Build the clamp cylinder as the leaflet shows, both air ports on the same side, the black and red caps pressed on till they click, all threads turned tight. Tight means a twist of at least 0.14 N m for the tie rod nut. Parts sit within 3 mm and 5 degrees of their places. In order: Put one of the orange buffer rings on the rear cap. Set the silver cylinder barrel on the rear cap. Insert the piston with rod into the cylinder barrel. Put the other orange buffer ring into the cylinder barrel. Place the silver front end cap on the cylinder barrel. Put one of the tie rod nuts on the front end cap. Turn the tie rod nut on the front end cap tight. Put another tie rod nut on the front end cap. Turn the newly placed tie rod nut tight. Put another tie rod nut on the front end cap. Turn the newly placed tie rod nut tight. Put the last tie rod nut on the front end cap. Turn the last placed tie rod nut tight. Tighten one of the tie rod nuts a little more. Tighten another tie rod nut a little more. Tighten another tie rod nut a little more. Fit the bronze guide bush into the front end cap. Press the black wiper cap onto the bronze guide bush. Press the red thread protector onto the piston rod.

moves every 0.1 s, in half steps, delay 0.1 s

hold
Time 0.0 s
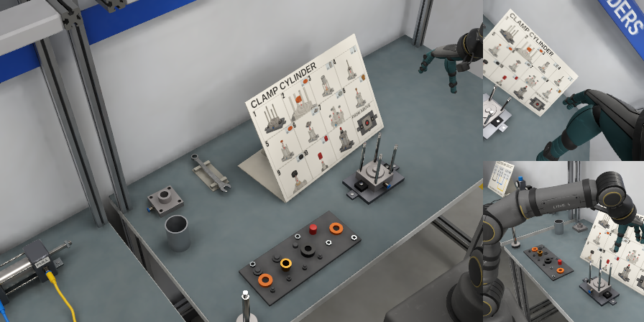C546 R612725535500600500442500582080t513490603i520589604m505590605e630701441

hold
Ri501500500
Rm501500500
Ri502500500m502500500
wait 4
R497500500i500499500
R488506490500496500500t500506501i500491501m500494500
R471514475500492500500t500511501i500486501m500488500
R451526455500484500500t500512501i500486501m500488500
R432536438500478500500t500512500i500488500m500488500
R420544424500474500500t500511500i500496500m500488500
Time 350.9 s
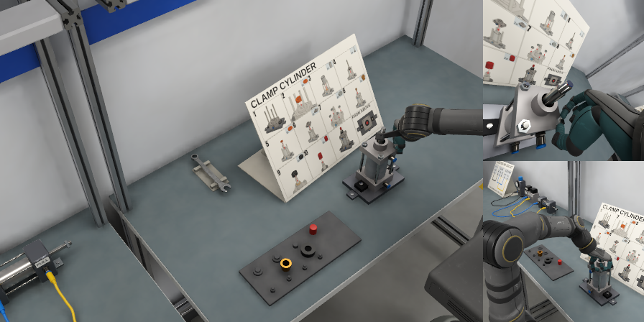C546 R592768519500600499510501600003t513527591i517548592m506538560e658699456

Rt502498499i499503499
Rt501497500i499505500
Rt499498500i500504500
Rt495499500i504502500
Rt491501500i507499500
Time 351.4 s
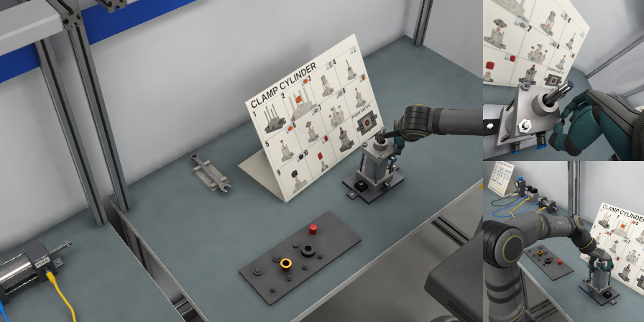C546 R592768519500600499510501600008t516524590i515552592m506538560e658699456

Rt490502500i508497500
Rt493503500i505496500
Rt499505500i501494499
Rt503507499i497493498
Rt505507499i496493498
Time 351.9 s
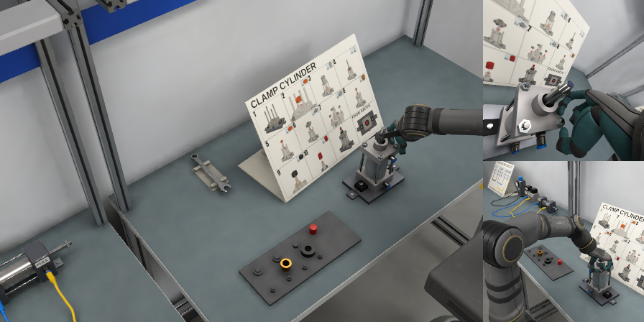C546 R592768519500600499510501600004t505527590i524549592m506538560e657699456

Rt505504499
hold
Rt506503498i497496497
Ri496496497
Rt507504498i496496497
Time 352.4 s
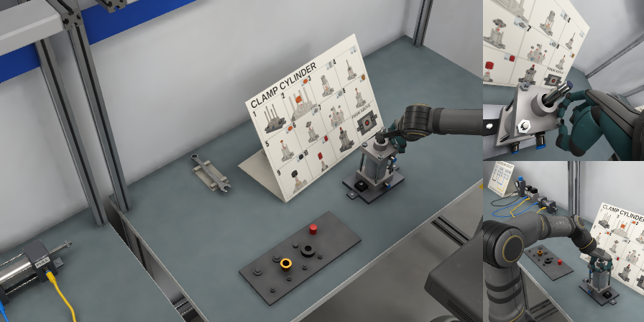C546 R592768519500600499510501600001t508528591i522546592m506538560e658699456

Ri496496497
Rt506505497
Rt505505497
Rt505505498
Rt502499500i499501500
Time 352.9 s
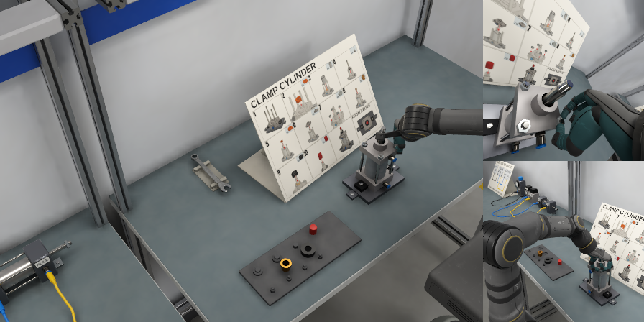C546 R592768519500600499510501600003t514527591i516548592m506538560e658699456

Rt502497500i499504500
Rt501497500
Rt497498499i502503499
Rt493500500i506500500
Rt490502500i509498500
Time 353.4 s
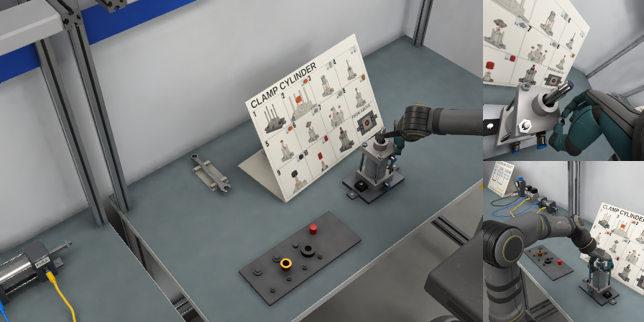C546 R592768519500600499510501600008t515524591i515552592m506538560e657699456

Rt492503500i507496500
Rt497504499i503495499
Rt502506499i498494498
Rt505507499i496493498
Ri496494498
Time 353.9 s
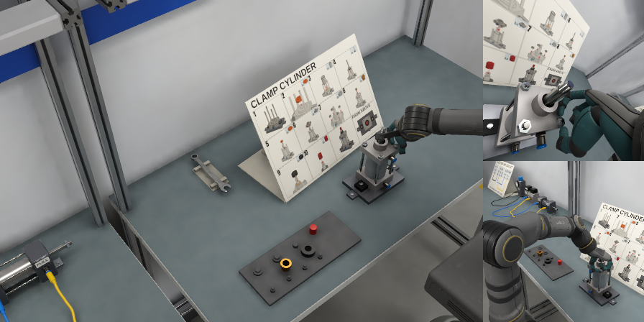C546 R592768519500600499510501600002t506528590i523547591m506538560e657699456

Rt505504499
Ri497496498
Rt505504498i496496497
Rt506504498
Rt506504498i496496497
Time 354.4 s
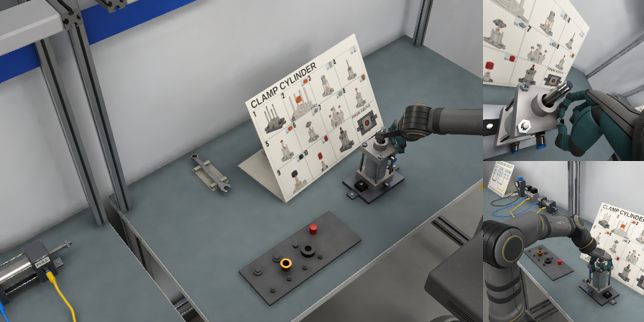C546 R592768519500600499510501600001t509528591i521547592m506538560e658699456

Rt507504498i497496498
hold
Rt506505498
Rt504500500i499501500
Rt503498500i499504500
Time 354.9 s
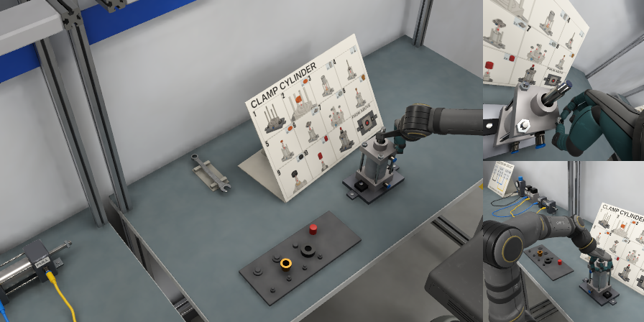C546 R592768519500600499510501600003t513526591i516548592m506538560e658699456

R497502503t503497499i499505499
Rt500498499i501503499
Rt495499500i505501500
Rt490501500i508498500
Rt490502500i508497500
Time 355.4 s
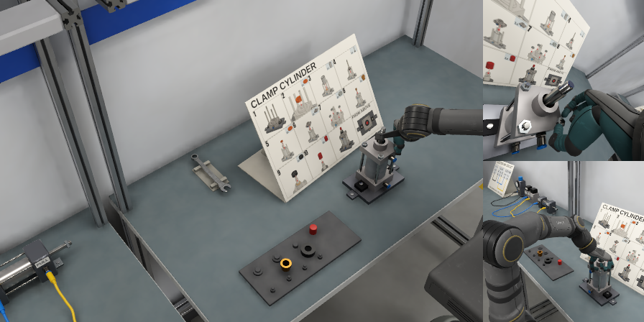C546 R592768519500600499510501600008t515524590i517552591m506538560e657699456

Rt494503500i504496500
Rt500505499i500494499
Rt504507499i497493498
Rt505507499i496493498
Rt505504500i497496499
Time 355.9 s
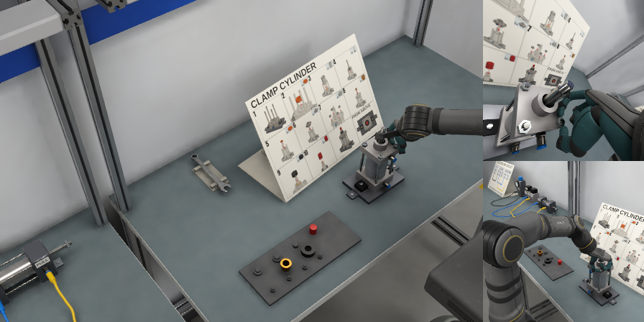C546 R592768519500600499510501600001t507528590i523546591m506538560e657699456

Rt505504499
Ri496497498
Rt505504498
Rt506504498
Rt506504497i497496497
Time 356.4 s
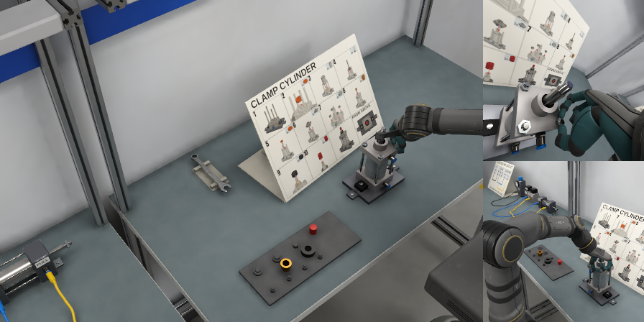C546 R592768519500600499510501600002t509528591i520547592m506538560e657699456

Rt506505497
Rt505505498
Rt504505498
Rt502499500i499502500
Rt502497500i499505500
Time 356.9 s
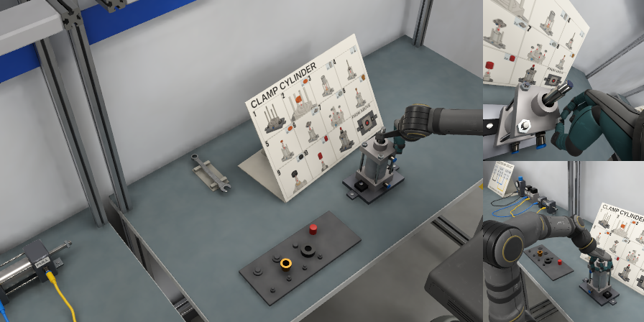C546 R592768519500600499510501600003t514526591i516548592m506538560e658699456

Rt501497500
Rt497499500i503503500
Rt492500500i507500500
Rt490502500i509497500
Rt492503500i506496500
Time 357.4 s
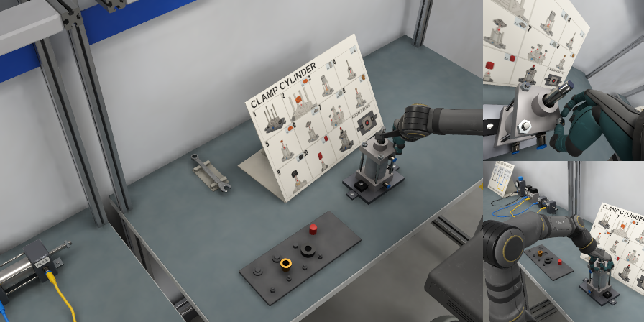C546 R592768519500600499510501600008t513524591i518552592m506538560e657699456

Rt497504500i501495499
Rt502506499i497493498
Rt505507499i496493498
Rt506505499
Ri497496498
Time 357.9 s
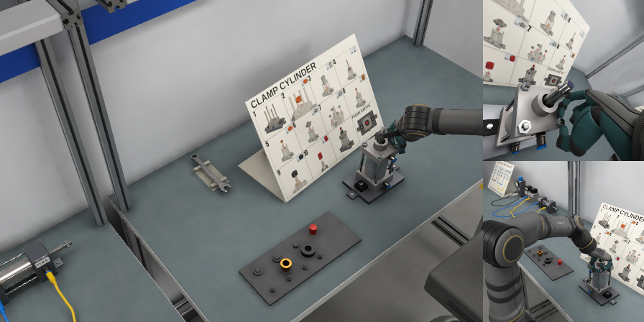C546 R592768519500600499510501600000t507529591i522546591m506538560e657699456

hold
Rt505504498i496496497
Rt506504497
Rt506504497i496496497
Rt507505497
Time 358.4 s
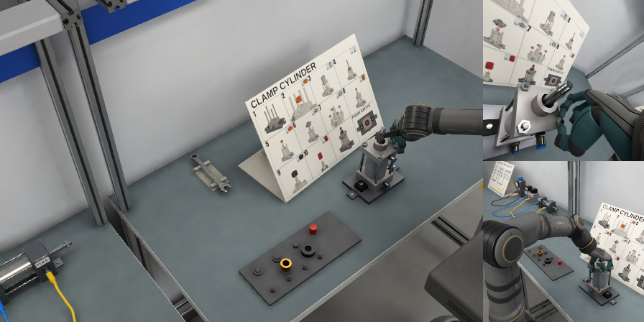C546 R592768519500600499510501600002t510527591i519547592m506538560e657699456

hold
hold
Rt502499500i499501500
Rt502498500i499504500
Rt502497500i499505500
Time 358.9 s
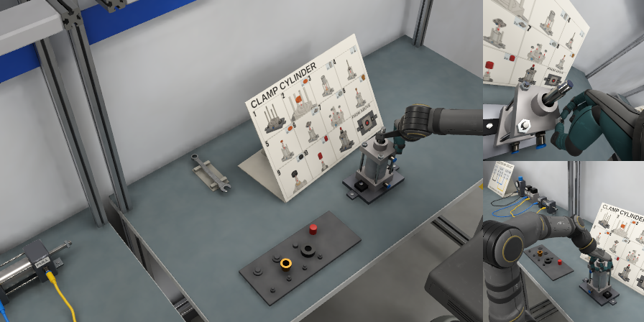C546 R592768519500600499510501600004t515526591i516548592m506538560e658699456

Rt498498500i501503500
Rt493500500i505501500
R501500501t490501500i508498499
Rt491502500i508497500
Rt496503499i504496499
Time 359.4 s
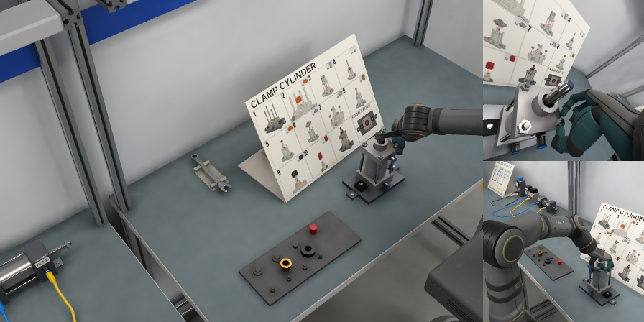C546 R592768519500600499510501600008t510524591i520552592m506538560e657699456

Rt501506499i499494499
Rt505508499i496492498
Ri496494498
Rt505504499
Ri496496498
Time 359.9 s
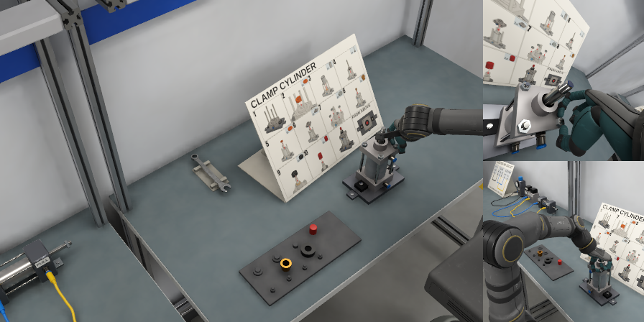C546 R592768519500600499510501600001t507529591i523546592m506538560e658699456

Rt506503498
Rt506504498i496496497
Rt507504498
Ri497496497
Rt506505497
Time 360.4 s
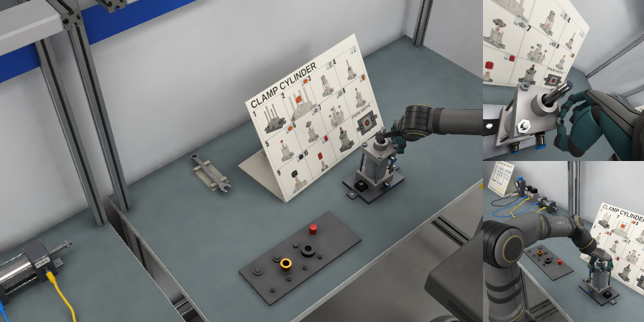C546 R592768519500600499510501600003t510527591i519548592m506538560e658699456

hold
Rt503500500i499500500
Rt502499500i498503500
Rt502497500i499505500
Rt500498499
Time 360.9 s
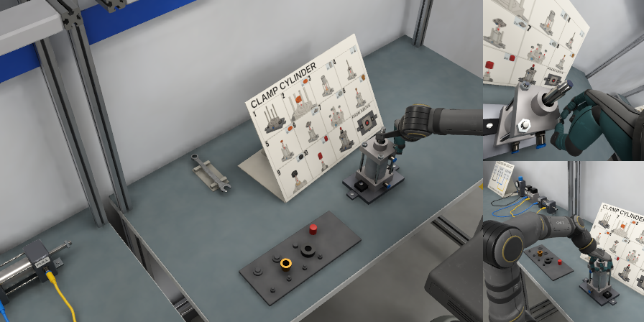C546 R592768519500600499510501600005t515526591i516549592m506538560e658699456

Rt496499500i504501500
Rt492501500i508498500
Rt490502500i509497499
Rt493503500i505496499
Rt498504500i500495499
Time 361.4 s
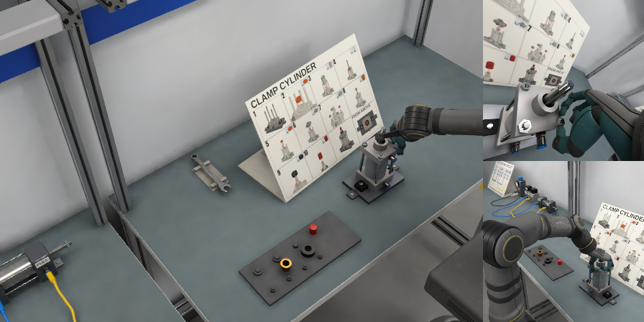C546 R592768519500600499510501600007t509525591i522551592m506538560e657699456

Rt503507499i497493498
Rt505507498i496493498
Rt505505499
Rt505504499
Rt505504498i496496498
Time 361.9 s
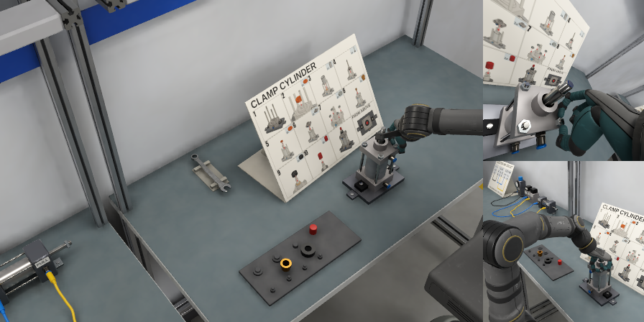C546 R592768519500600499510501600001t508529591i522546592m506538560e657699456

Rt506503498
Ri496496498
Rt507504498i497496498
R499502501
Rt506505498i498496498
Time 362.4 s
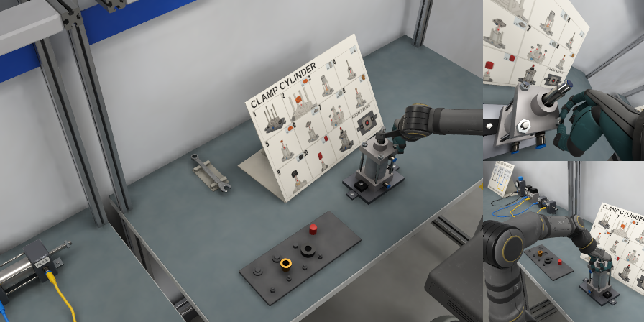C546 R592768519500600499510501600003t511527591i517547592m506538560e658699456

hold
Rt504499500i499502500
Rt503498499i499505499
Rt502497499
Rt498498500i502503500
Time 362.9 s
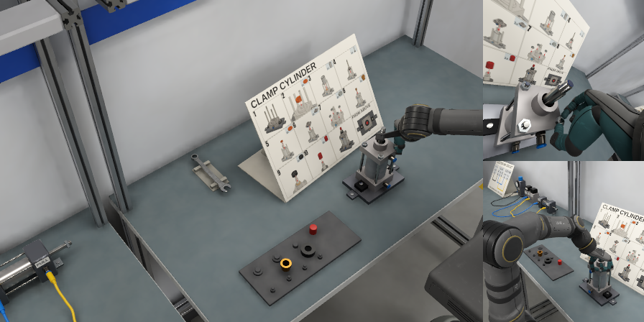C546 R592768519500600499510501600006t515525591i515551592m506538560e658699456

Rt493500500i506500500
Rt490502500i509497500
Rt492503500i507496500
Rt497504500i503495500
Rt502506500i498494499
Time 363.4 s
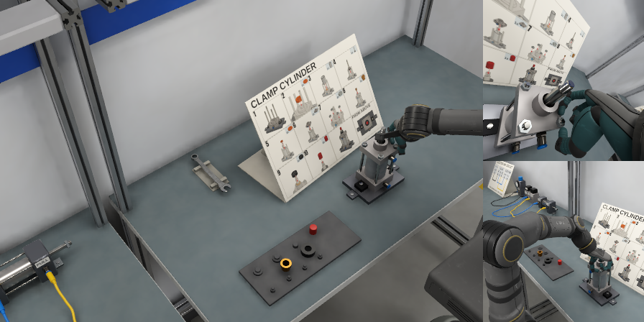C546 R592768519500600499510501600005t506526590i524550592m506538560e657699456

Rt505507499i496493498
Rt505505499
hold
Ri497496498
Rt505503498
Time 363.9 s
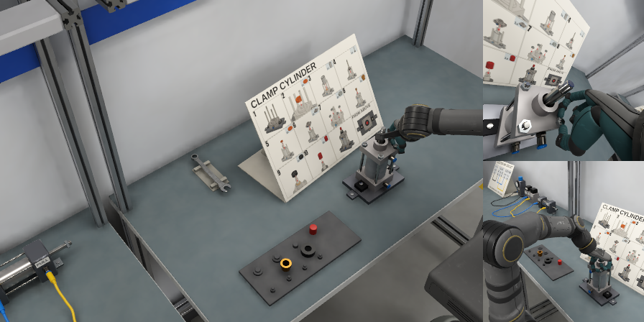C546 R592768519500600499510501600000t508529591i522546592m506538560e657699456

hold
Rt505504498i497496497
Rt505504498
Ri497496497
Rt505505498
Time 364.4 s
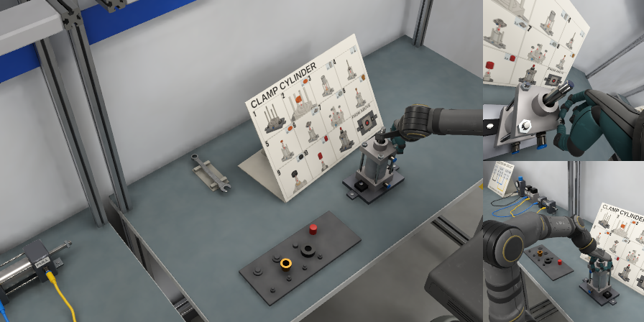C546 R592768519500600499510501600002t511527591i519547592m506538560e657699456

Rt501499499i498501499
Rt500498499i500503499
Rt500497500i501505500
Rt498498500i502503500
Rt496500500i504501500
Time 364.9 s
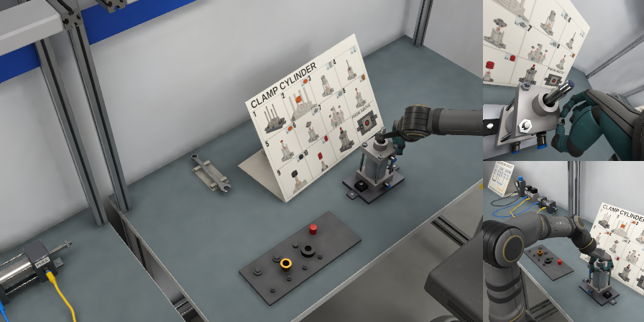C546 R592768519500600499510501600007t512524591i518551592m506538560e657699456

Rt494501500i506498500
Rt494502500
Rt497503500i503497500
Rt501505499i499495499
Rt504507499i496493498
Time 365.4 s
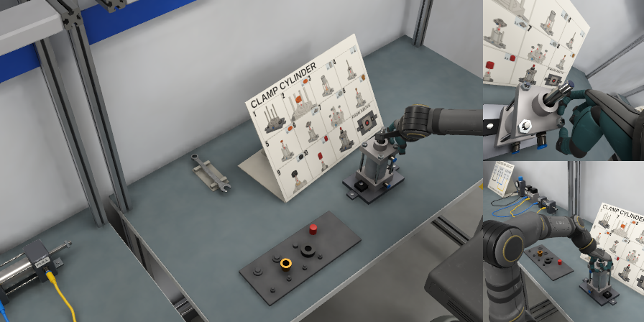C546 R592768519500600499510501600004t506526591i524549592m506538560e657699456

Rt505507499i496493498
Rt505505499
hold
Rt504504498
Rt504504498
Ri496496497
hold
Rt504504498
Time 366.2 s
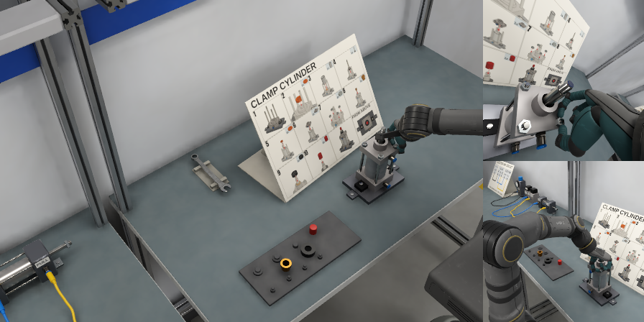C546 R592768519500600499510501600001t508528591i522546592m506538560e657699456

Ri498496498
hold
Rt502503499i500497498
Rt500499500i502501499
Rt498498500i503504500
Rt499497500i501504500
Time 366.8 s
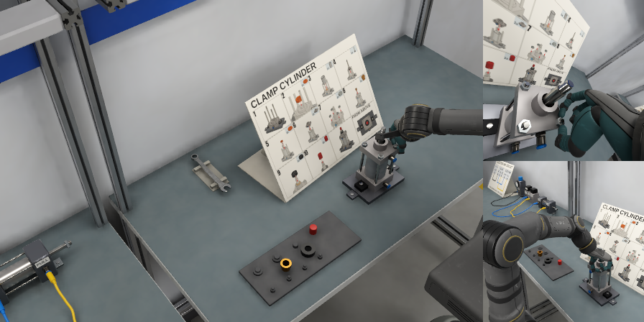C546 R592768519500600499510501600003t508527591i521548592m506538560e657699456

Rt502498500i498504500
Rt505498500i495503500
Rt507498500i494502500
Rt499500500i501500500
Rt501500500i499502500m500499501
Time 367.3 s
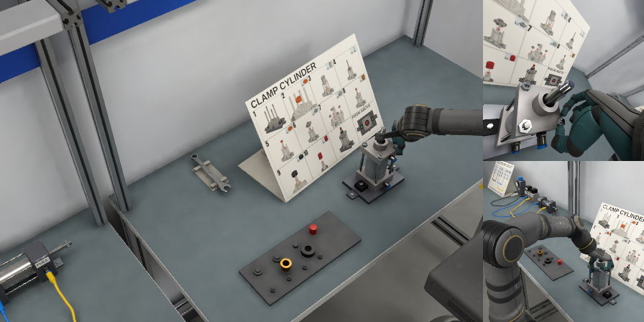C546 R592768519500600499510501600008t513524591i517553592m506538560e657699456

Rt502500500i498502500m499499503
hold
Ri498501500
R501498499501500499500i498501500
R500498497
